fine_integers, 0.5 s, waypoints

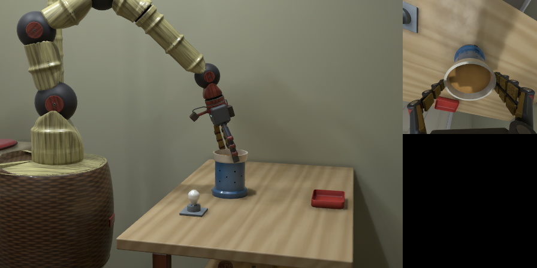R 574 138 1009, 29 7 -95, -25 97 0, 119. Camera 635 -1709 1404, -9 98 -17, 100 9 0
57352,13821,100907,-3536,28158,509,11911

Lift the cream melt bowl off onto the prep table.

57390,13829,101238,-3544,28170,528,10775
